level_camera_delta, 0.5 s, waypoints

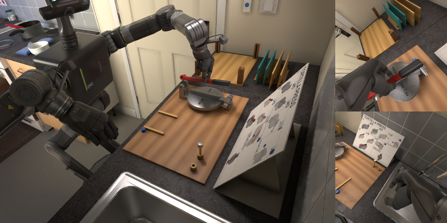R -213 441 459, 10 96 24, 92 0 -39, 16, tips 15 25 124, 15 68 125, 6 44 74, -10 41 66, -21 39 60. L 115 527 845, -11 94 -33, -48 -34 -81, 4, tips 15 -34 124, 15 -61 125, 7 -45 62, -10 -43 55, -22 -42 51. Base. Camera 657, -6 63 77, 100 9 0

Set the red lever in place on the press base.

R500500500500500500499t500499500i500499500m500500501r500500500l500500500 L502516499502500500496t503474489i505525489m500501501r500501500l501501501 B500500500
